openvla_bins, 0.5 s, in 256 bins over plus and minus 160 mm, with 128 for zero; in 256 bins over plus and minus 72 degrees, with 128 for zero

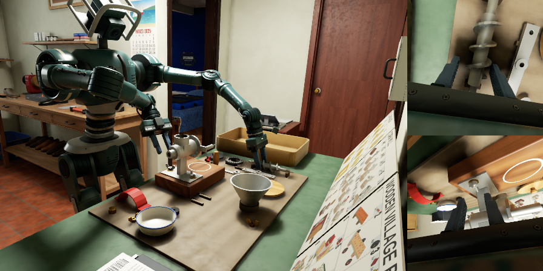R -145 51 1002, 39 86 -32, 80 -14 59, 33. L 245 120 1145, 22 97 9, -57 20 -80, 55. Base. Camera 450, 3 -96 -27

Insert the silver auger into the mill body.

128 128 128 128 128 128 76 128 128 128 128 128 128 28 128 128 128
